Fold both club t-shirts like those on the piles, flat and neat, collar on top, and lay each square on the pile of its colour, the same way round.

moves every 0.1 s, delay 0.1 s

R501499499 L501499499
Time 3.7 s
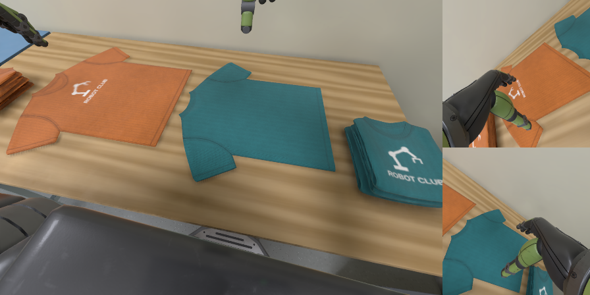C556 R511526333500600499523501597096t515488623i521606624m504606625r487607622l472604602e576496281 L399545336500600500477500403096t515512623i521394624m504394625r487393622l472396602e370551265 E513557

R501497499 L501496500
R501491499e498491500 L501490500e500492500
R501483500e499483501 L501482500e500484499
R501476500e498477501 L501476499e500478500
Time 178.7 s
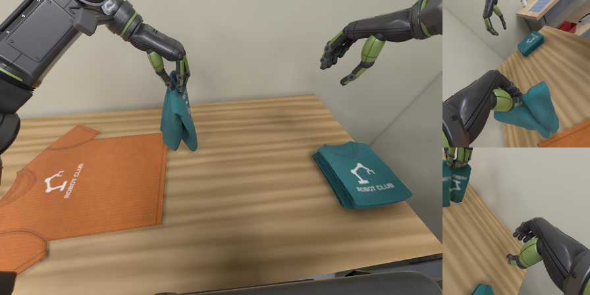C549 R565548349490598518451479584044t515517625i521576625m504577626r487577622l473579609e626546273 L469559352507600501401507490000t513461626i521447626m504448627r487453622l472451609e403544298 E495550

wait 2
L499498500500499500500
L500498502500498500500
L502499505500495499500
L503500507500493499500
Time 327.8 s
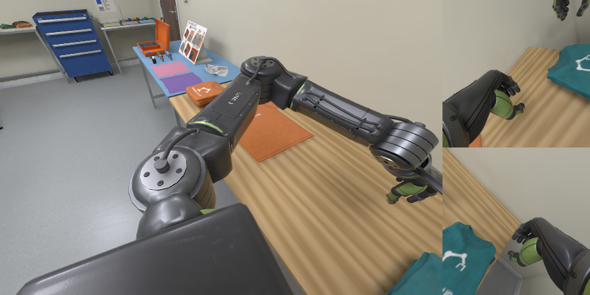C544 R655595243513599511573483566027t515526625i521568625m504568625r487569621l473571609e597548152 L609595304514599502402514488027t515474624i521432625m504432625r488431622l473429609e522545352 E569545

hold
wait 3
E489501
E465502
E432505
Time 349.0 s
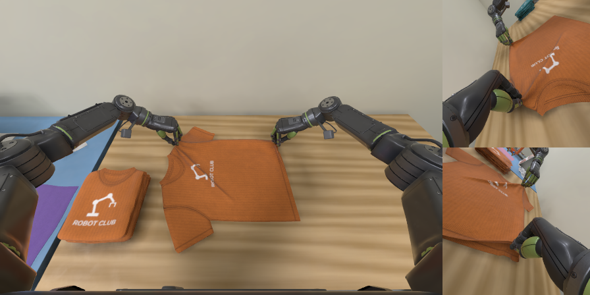C549 R556634369484599502402484513000t509550621i519541622m502553628r488547622l473549609e600573297 L452630368517599502403517486000t513462625i518449626m503452626r488453621l473451609e399570297 E500550

R500512499500500499500 L500499499
R500506499
hold
hold
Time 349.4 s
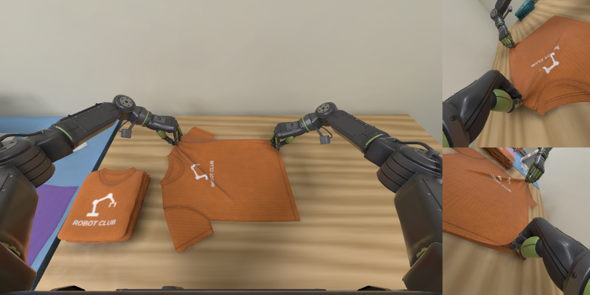C549 R556640369486599502402486513000t509550621i519541622m502553628r488547622l473549609e598576297 L452630368517599502403517486000t513462625i518449626m503452626r488453621l473451609e399570297 E500550

hold
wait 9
R501498499500500499500t508516493m503488494r499501500
R502498499500500498500t507505498i501503501m502497497r499508501l498506501
R502498499500500498500t506485503i502519504m501509498r499518501l498516501
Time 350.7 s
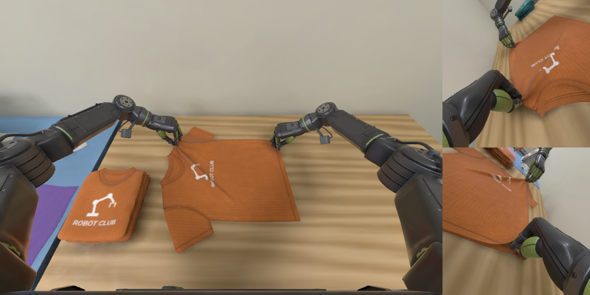C549 R557640369487599502402487513000t510550621i519540622m504553629r488547622l473549609e598575297 L452630368517598502403517486000t513462625i518449626m503452626r488453621l473451609e399570297 E500550

R502498498500500498500t505477504i501529504m500515498r500519500l499522500
R502498498500500498500t505473504i501527503m500517497r501518499
R502498499500500498500t506473503m500513498l501508499
R502498499500500498500t501488500i501509500m500506499r500506500l501506499
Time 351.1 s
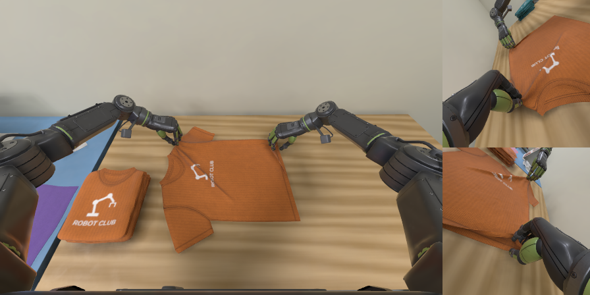C549 R558640369490599501401490513025t514528624i521567626m504570626r487569622l471571610e598575297 L452630368517598502403517486000t513462625i518449626m503452626r488453621l473451609e399570297 E500550

R502498499500500498500t500496500m500501500
R502498499500500498500l501503500
R502498499
R501497499500502499500
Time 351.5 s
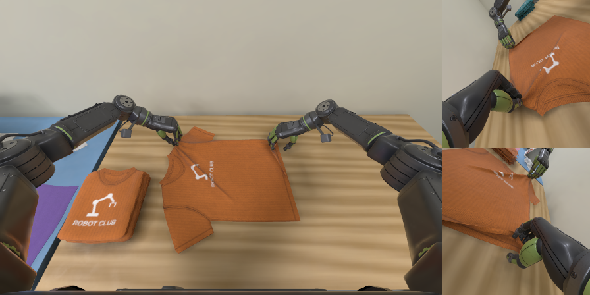C549 R559640369493600501401492513037t515521625i521572626m504573626r487572622l472575609e598574297 L452630368517598502403517486000t513462625i518449626m503452626r488453621l473451609e399570297 E500550

R501495499500504499500
R500492499500506499500
R501489500500509499500
R500485501500512499500
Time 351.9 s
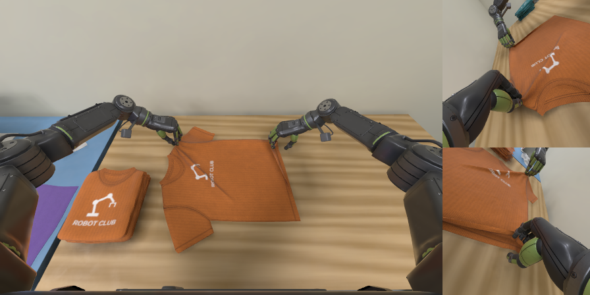C549 R559638369494600501402494520037t515521625i521572626m504573626r487572622l473575609e601573296 L452630368517598502403517486000t513462625i518449626m503452626r488453621l473451609e399570297 E500550

R500483502500515499500e513486494
R500486503499518499500
R500491504499519498500
R500496505499519498500
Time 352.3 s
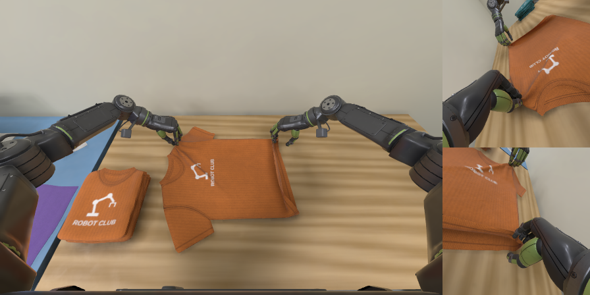C549 R560632371496600501410496543037t515521625i521572626m504573626r487572622l473575609e606568293 L452630368517598502403517486000t513462625i518449626m503452626r488453621l473451609e399570297 E500550

R499497505499519499500i499500500
R499498505499520499500m501499499
R498498506499520499500
R498499505499520499500m500498499
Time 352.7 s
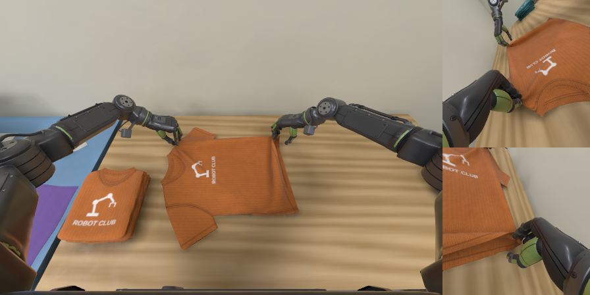C549 R559631373499600500426499567037t515521625i521572626m504573625r487572622l473575609e609564292 L452630368517598502403517486000t513462625i518449626m503452626r488453621l473451609e399570297 E500550

R497498506499520499500e496488506
R496498506499520499500m499500500e494487508
R496498507499519499500e492489509
R496499507498520499500
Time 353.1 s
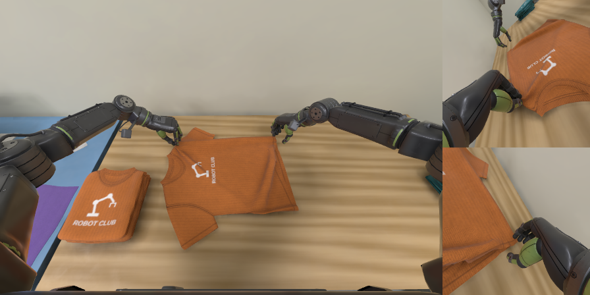C549 R558632376500600497448502585036t515521625i520572626m504572625r487572622l473575609e608560293 L452630368517599502403517486000t513462625i518449626m503452626r488453621l473451609e399570297 E500550

R495498507498520499500
R495498507499518499500
R496499506499517499500
R497499505499514499500
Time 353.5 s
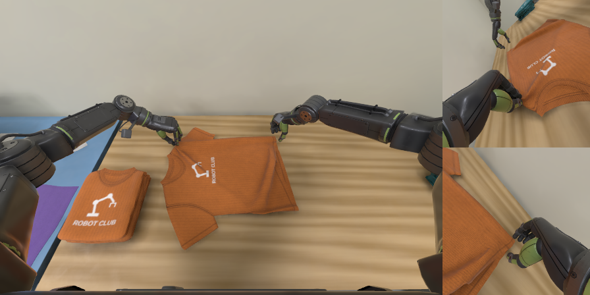C549 R557632380500600495473505596036t515521625i520572626m504572625r487572622l473575609e604557297 L452630368517599502403517486000t513462625i518449626m503452626r488453621l473451609e399570297 E500550

R497499504499511499500
R498498502500507499500
R499498501500504499500
R500499500500502500500
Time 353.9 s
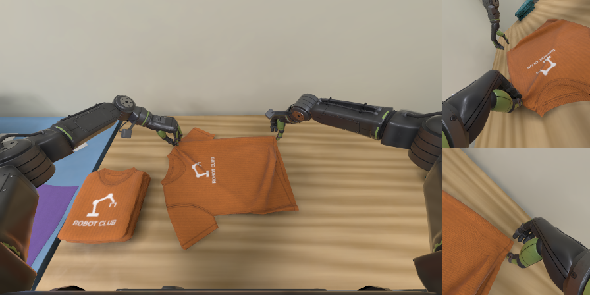C549 R556632381501600493488507599036t515521625i520572626m504572625r487572622l473575609e601557300 L452630368517598502403517486000t513462625i518449626m503452626r488453621l473451609e399570297 E500550

hold
hold
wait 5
R500500499
R499502501500501500500
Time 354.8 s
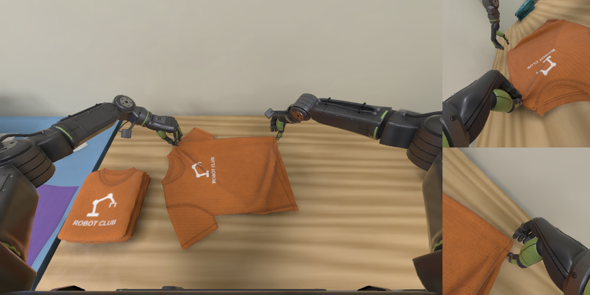C549 R556632382501600493489507599036t515521625i520572626m504572625r487572622l473575609e600557300 L452630368517598502403517486000t513462625i518449626m503452626r488453621l473451609e399570297 E500550

R497505503
R496508504500501500500
R495510504500501500500
R496510504500502500500
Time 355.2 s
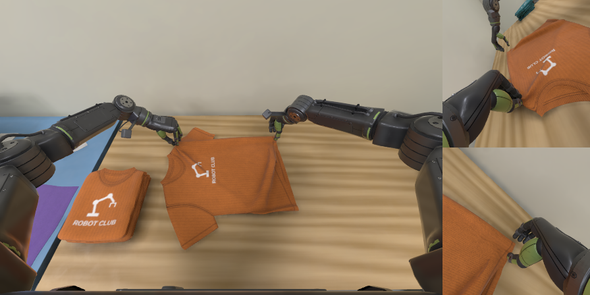C549 R555635383501600493490507599036t515521625i520572626m504572625r487572622l473575609e598558301 L452630368517598502403517486000t513462625i518449626m503452626r488453621l473451609e399570297 E500550

R497509503e489504507
R497510502
R498510501501501500500
R498510500
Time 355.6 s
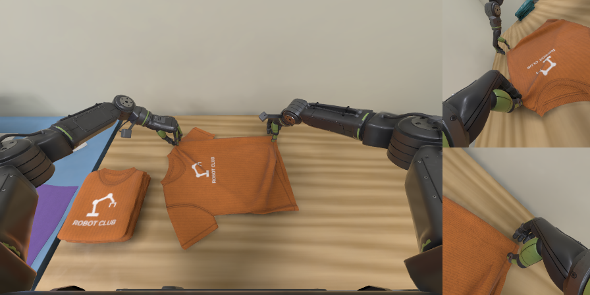C549 R553639385500600493492507599036t515521625i520572626m504572625r487572622l473575609e594560303 L452630368517598502403517486000t513462625i518449626m503452626r488453621l473451609e399570297 E500550

R500508500
R500504500
R500501499
Ri501501500
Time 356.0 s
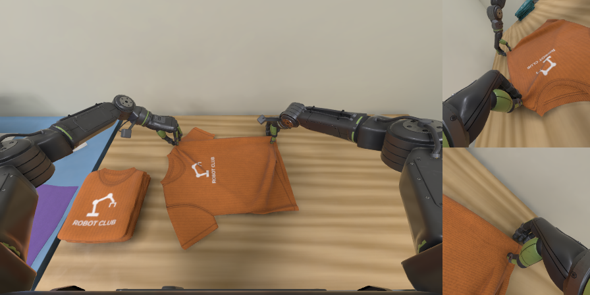C549 R553642386500600494493506600036t515521625i520572625m504572625r487572622l473575609e593562304 L452630368517598502403517486000t513462625i518449626m503452626r488453621l473451609e399570297 E500550

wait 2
R500501498t500506500i500495500m500496501r500494500l500495500
R499501496
R500501495m500495500r500494500l500495500
R501501495t500505500i500495500m500494500r500494500l500495500
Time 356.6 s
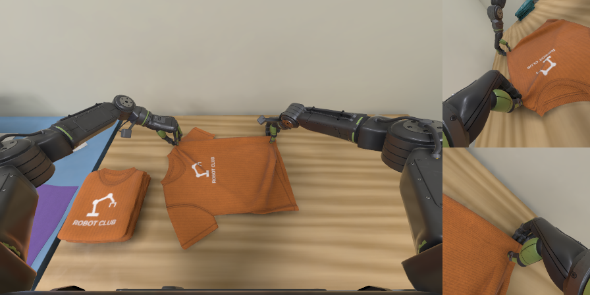C549 R553642385500600494493506600028t515526625i521569625m504569626r487567622l473570609e593563304 L452630368517598502403517486000t513462625i518449626m503452626r488453621l473451609e399570297 E500550

R501501495t500505500i500495500m500494500r500494500l500495500
R501501495t500505500i500494500m500495500r500494500l500495500
R501501495t500505500i500494500m500494500r500494500l500495500
R501500495t500505500i500494500m500494500r500494500l500495500
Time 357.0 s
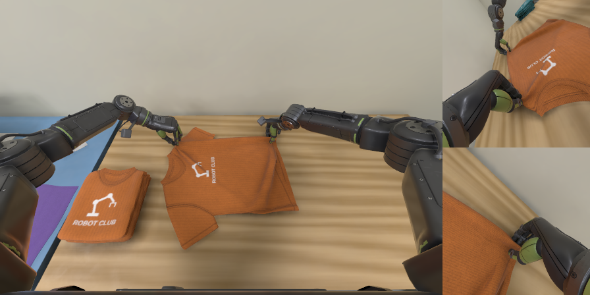C549 R553642384500600494493506600017t515531625i521564626m504562626r487560622l472565609e594562303 L452630368517598502403517486000t513462625i518449626m503452626r488453621l473451609e399570297 E500550

R501500495t500505500i500494500m500494500r500494500l500495500
R501501496t500505500i500494500m500494500r500494499l500495500
R501500496t500505500i500493500m500494500r500494499l500495500
R501500496t500506500i500493500m500494500r500494500l500494500
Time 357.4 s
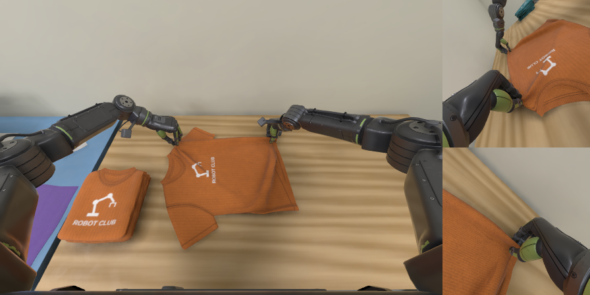C549 R553643383500600494493506600005t515536625i521557626m504555626r487553622l472558609e595562303 L452630368517598502403517486000t513462625i518449626m503452626r488453621l473451609e399570297 E500550

Rt500506499i500492499m500494499r500495500l500494500
Rt500507499i500492498m501494499l500494500
Rt500508499l501495500
R501500498t500512496i499491497m501497498
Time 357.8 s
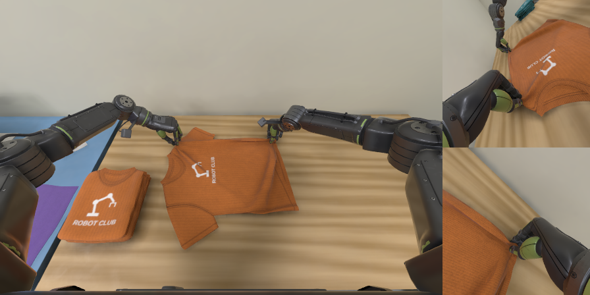C549 R553642383500600494493507600000t515538626i522553626m504550626r487547621l472551610e595562303 L452630368517598502403517486000t513462625i518449626m503452626r488453621l473451609e399570297 E500550

R501497497500499500500t502522491i498486494m500494496
R501493497502499500500t503530486i497481492m500491495
R501487496504499500500
R501481496504498500500
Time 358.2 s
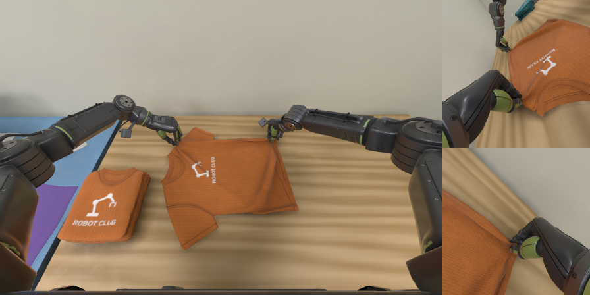C549 R553641382500600495492505600000t516540625i523552626m503548625r487547621l473549609e596562302 L452630368517598502403517486000t513462625i518449626m503452626r488453621l473451609e399570297 E500550

R501478495505497501500
R501478495505497501500m502494497
R502479495505498500500e509490495
R501480496505498500500
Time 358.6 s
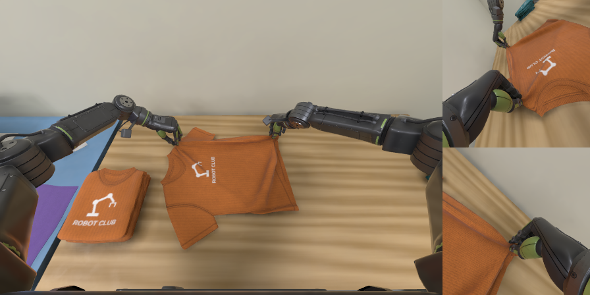C549 R553632381500600502488498599000t516540625i524551626m503547625r487547621l473549609e602558299 L452630368517598502403517486000t513462625i518449626m503452626r488453621l473451609e399570297 E500550

R501485496503498501500
R501489497502499501500
R500494498
hold
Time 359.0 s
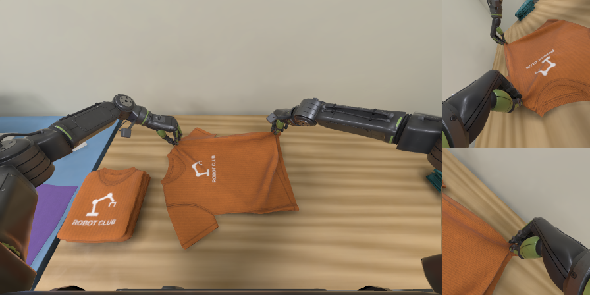C549 R554626380499600507486493599000t516540625i524551626m503547625r487547621l473549609e605555296 L452630368517598502403517486000t513462625i518449626m503452626r488453621l473451609e399570297 E500550

hold
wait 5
R500497498 L500497499
R500494498501499500500 L500494498501500499500
R500490497502499500500 L499490497502499498500
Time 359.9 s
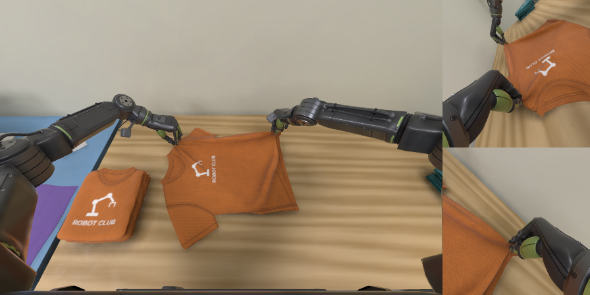C549 R554626379499600507486493599000t516540625i524551626m503547625r487547621l473549609e606554296 L452629368517598503403517486000t513462625i518449626m503452626r488453621l473451609e399570297 E500550

R500486495502498500500 L499486496503499498500
R500480493503498501500 L500481496504499497500
R500476492503498501500 L499477496504498496500
R501472492504497501500 L499472495505498495500
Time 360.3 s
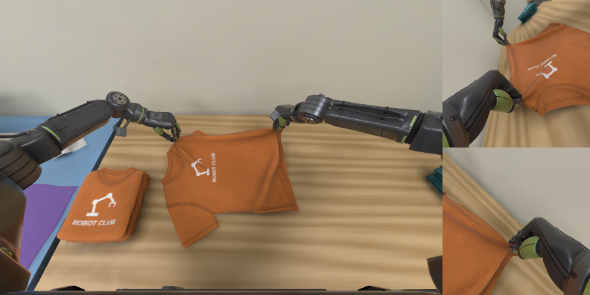C549 R554619378498599511483489598000t516540625i524551626m503547625r487547621l473549609e609553293 L452623367521597508404522485000t513462625i518449626m503452626r488453621l473451609e395568294 E500550

R501468491504496501500e511486489 L499468495506498495500e485489488
R501464490505496501500e510485489 L499465495507497494500
R500462490506496501500e510486488 L499463495507497494500
R500462490505496501500 L499463496506498495500
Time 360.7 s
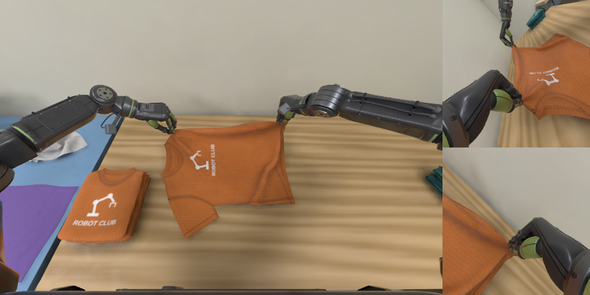C549 R554606374496598518478482596000t516540625i524551626m503547625r487547621l473549609e614548288 L451610365528594517406531484000t513462625i518449626m503452626r488453621l473451609e388565288 E500550

R500461491504496501500 L499463497506499495500
R501461491504497502500 L499462498506499496500
R501461491504497502500 L499462498505499496500
R501460491505497501500 L500462498505499496500
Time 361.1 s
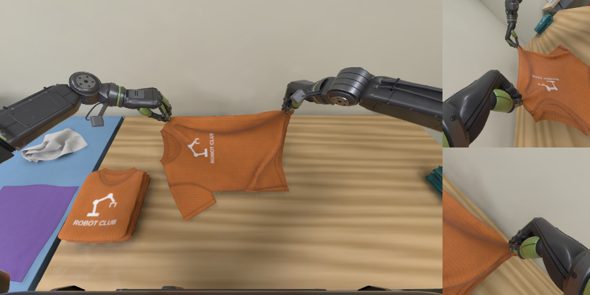C549 R554590371493597524474475593000t516540625i524551626m503547625r487547621l473549609e618543282 L451594365534590526409538485000t513462625i518449626m503452626r488453621l473451609e383561284 E500550

R500461491505497501500 L500463497506500496500e495491495
R500461492504497502500 L499462497506499496500e495488496
R500461493504497502500e503487491 L499463498505499496500
R500461494504497501500e503488492 L499463498505499496500
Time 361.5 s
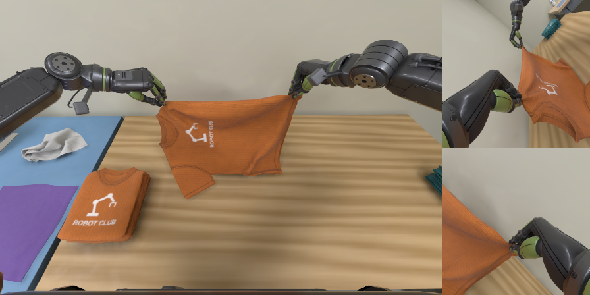C549 R554572368490595530470468590000t516540625i524551626m503547625r487547621l473549609e621539277 L451577365538586534411545487000t513462625i518449626m503452626r488453621l473451609e380556281 E500550

R500461495504498501500e501490495 L500463498506499496500
R501462497504498502500e500493497 L500464500505499496500
R501460499504498502500e499491498 L500463501505499497500
R501460501504498501500e497489500 L500463503505499497500
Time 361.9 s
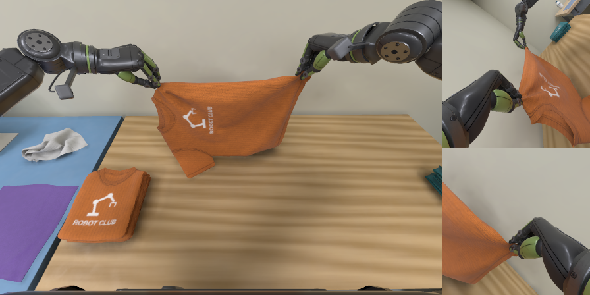C549 R554556367486592536468462587000t516540625i524551626m503547625r487547621l473549609e622535274 L451562365543581541414551490000t513462625i518449625m503452626r488453621l473451609e379553280 E500550

R500462502504498501500 L500464504505499497500
R500463503503498501500 L500466505505498497500
R500465504503498501500 L500467506504498497500
R500470504503499501500 L500472506504499498500
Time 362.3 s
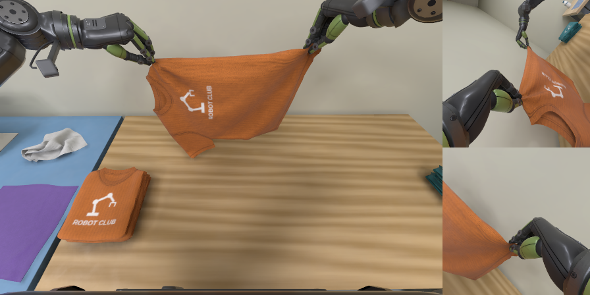C549 R554540369484590540466457584000t516540625i524551626m503547625r487547621l473549609e620530275 L451547367545576548417555492000t513462625i518450625m503452626r488453621l473451609e380549281 E500550

R500474504503499501500 L500476505504499498500
R500479504502499501500 L500480504
R500484503501499501500 L501484502502499499500
R500488501 L500489501
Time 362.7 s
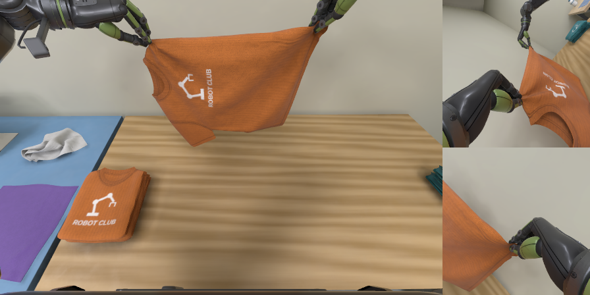C549 R554530371482589542465454582000t516540625i524551626m503547625r487547621l473549609e618528277 L451537370546572551418557493000t513462625i518450625m503452626r488453621l473451609e382547284 E500550

R501492500501500500500 L500494500501500499500
L500496500
hold
hold
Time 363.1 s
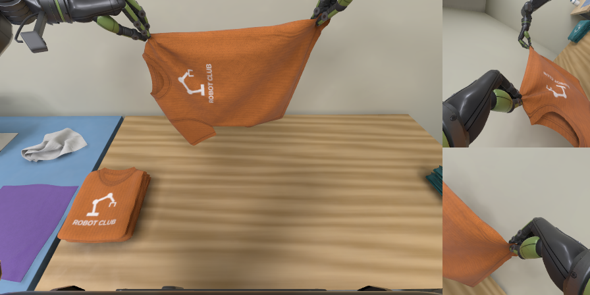C549 R554527372482588543465453581000t516540625i524551626m503547625r487547621l473549609e618527278 L451535371547571552419558493000t513462625i518450625m503452626r488453621l473451609e383546285 E500550

hold
hold
L500499498
hold
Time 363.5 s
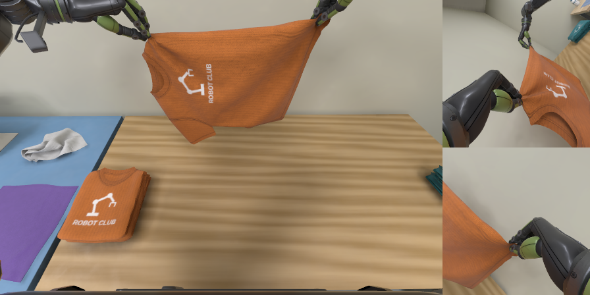C549 R554527372482588543465453581000t516540625i524551626m503547625r487547621l473549609e618527277 L451535371547571552419558494000t513462625i518450625m503452626r488453621l473451609e383546285 E500550

hold
hold
hold
hold
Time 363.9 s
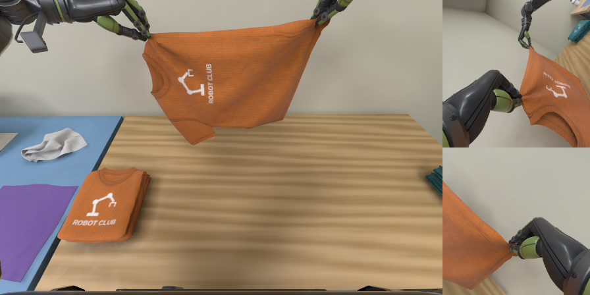C549 R554527372482588543465453581000t516540625i524551626m503547625r487547621l473549609e618527277 L451535371547571552419558494000t513462625i518450625m503452626r488453621l473451609e383546285 E500550

Li501517493
hold
hold
hold
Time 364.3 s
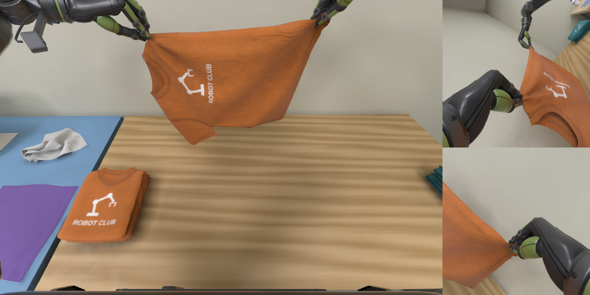C549 R554527372482588543465453581000t516540625i524551626m503547625r487547621l473549609e618527277 L451535371547571552419558494000t514462625i520452625m503452626r488453621l473451609e383546285 E500550

hold
hold
hold
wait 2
B499496504
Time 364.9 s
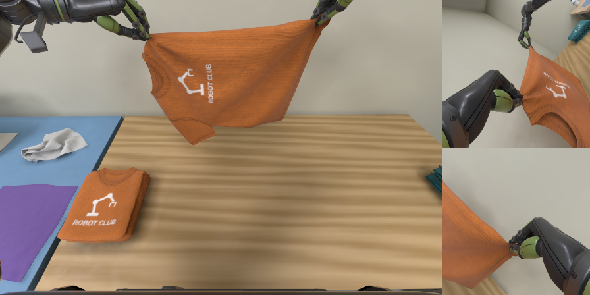C549 R554527372482588543465453581000t516540625i524551626m503547625r487547621l473549609e618527277 L451535371547571552419558494000t514462625i521452625m503452626r488453621l473451609e383546285 E500550

B498488514
L502498498 B496477527
B494466539
B492455550
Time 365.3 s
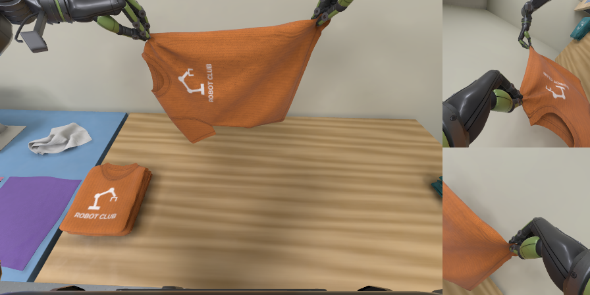C549 R555527372482589543465453581000t516540625i524551626m503547625r487547621l473549609e618527275 L452535371547571552419558493000t514459624i520455624m503451626r488453621l473451609e384546287 E500550

B492448559
B492443565
B491440568
R498500501 B491439569
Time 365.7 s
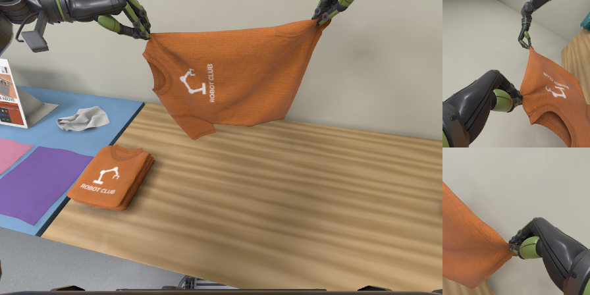C549 R555527372482588543465453581000t516540625i524551626m503547625r487547621l473549609e616527276 L452535371547571552419558494000t514459624i520454624m503451626r488453621l473451609e381546289 E500550

B492440568
B492443565
B492449558
B493457549
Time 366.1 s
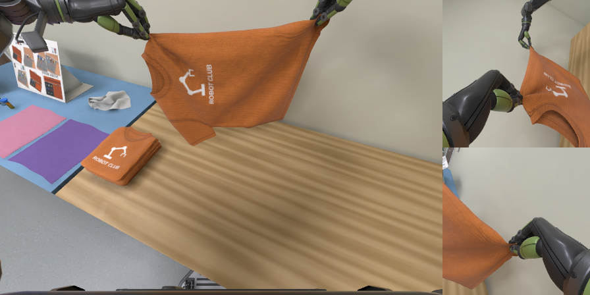C549 R554527372482588543465453581000t516540625i524551626m503547625r487547621l473549609e615527276 L451535371547571552419558494000t514459624i520454624m503451626r488453621l473451609e381546289 E500550

B495467538
L496500499500500500500 B496477527
B498488514
hold
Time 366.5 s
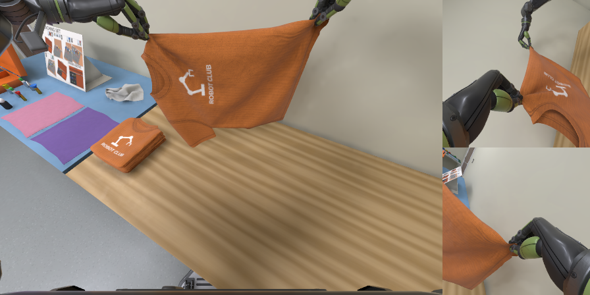C549 R554527372482588543465453581000t516540625i524551626m503547625r487547621l473549609e615526278 L451535371546571552419558493000t514459624i520454624m503451626r488453621l473451609e381546286 E500550

hold
hold
hold
hold
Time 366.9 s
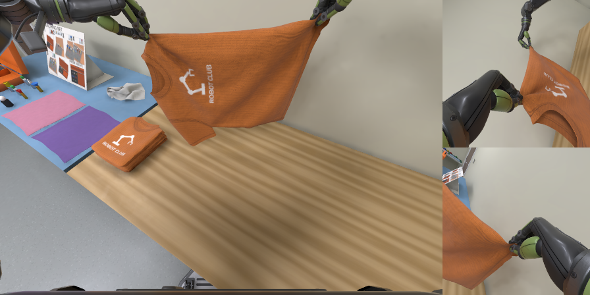C549 R554527372482588543465453581000t516540625i524551626m503547625r487547621l473549609e618526277 L452535371547571552419558493000t514459624i520454624m503451626r488453621l473451609e383546285 E500550

hold
hold
hold
hold
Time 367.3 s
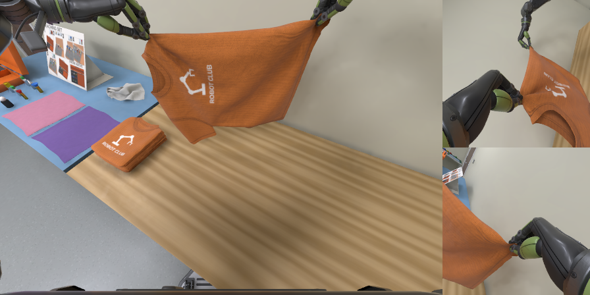C549 R554527372482588543465453581000t516540625i524551626m503547625r487547621l473549609e617527277 L452535371547571552419558494000t514459624i520454624m503451626r488453621l473451609e383546285 E500550

hold
hold
hold
hold
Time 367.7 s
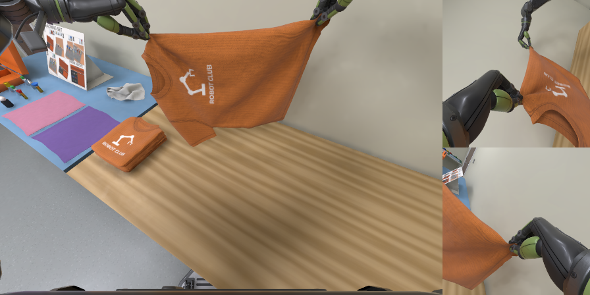C549 R554527372482588543465453581000t516540625i524551626m503547625r487547621l473549609e618527277 L452535371547571552419558494000t514459624i520454624m503451626r488453621l473451609e383546285 E500550

hold
hold
hold
hold
